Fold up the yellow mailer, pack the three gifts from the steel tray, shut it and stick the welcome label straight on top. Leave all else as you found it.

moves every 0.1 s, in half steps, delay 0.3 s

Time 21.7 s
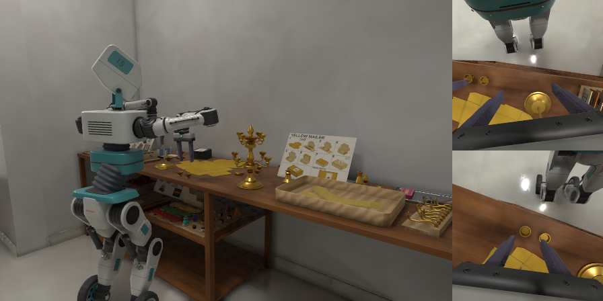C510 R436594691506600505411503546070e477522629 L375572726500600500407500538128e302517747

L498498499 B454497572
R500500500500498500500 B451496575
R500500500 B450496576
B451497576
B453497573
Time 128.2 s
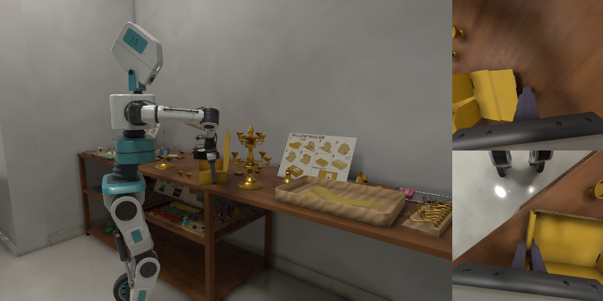C510 R483616655510599511491490599009e482520579 L470618755502596474491526596000e404524749

L504502468
R501508502496500501500 L505478464506500500500
R501506502490500499500 L504450468513500499500
R500506506488500499500 L505436456518500496500e480428511
R498504506492500500500 L506436448525498492540e481428509
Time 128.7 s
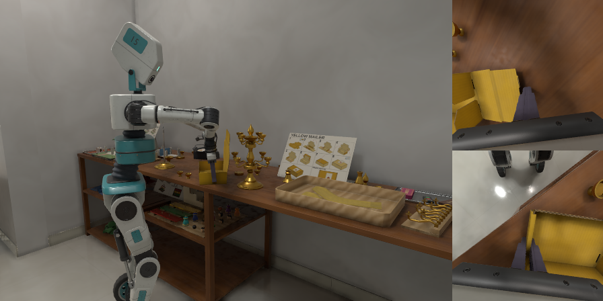C510 R483616655510599511491490599009e482520579 L470619751502597474491526596000e403523749

R498504506498500499500 L505442441528498487540e475446510
R499504504500500500500 L505448435525500482540
L506460429515500481540
L507470427505500483540
L505482425493500488540
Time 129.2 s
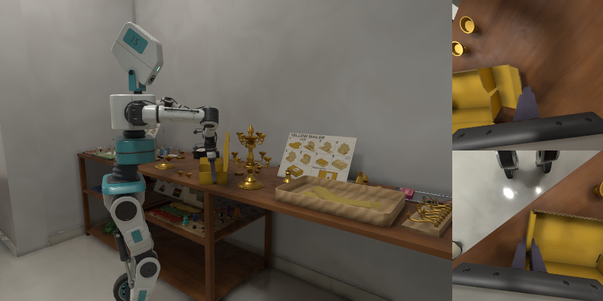C510 R483616655511599501490500600009e481520586 L472603740509599495490506599000e397507753

L507492425483500493527
L505504433476500498500
L505514443474502497500e501518502
L505522456476502498500
L505528466482500499500
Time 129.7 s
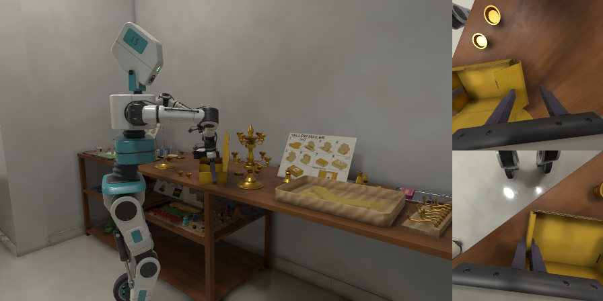C510 R483616655511599501490500599009e481520586 L473595721523597497490505599066e395502753

L506532477491500502500
L510536486503502505496
L516538494513502507500
L520538501516502508488
L527538509517502513500
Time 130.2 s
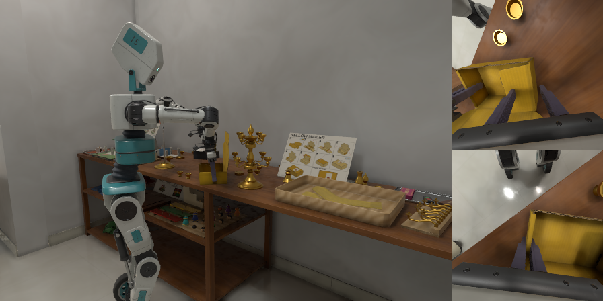C510 R483616655511599501490500599009e481520586 L475601709524595480490523597066e397507753

L531538514518500517489
L533536515518500517500
L530530518517500515460
L519518522511500511460
R498504501500498500517 L509508519505500505490
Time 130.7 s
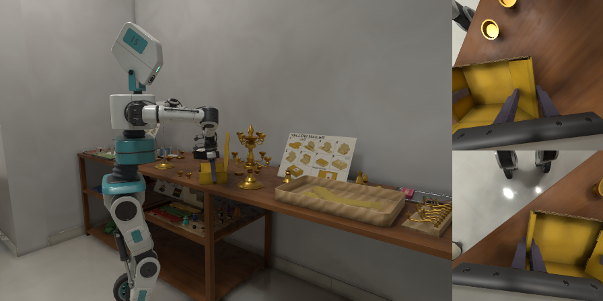C510 R483616656511599501491500600009e481520586 L480611710512599492491509599044e411511744

L505508520503498503490e506502493
L504508518506498502490e506498493
L501510513506496502491e506498493
L498510508506496502492
L498510506506498502492
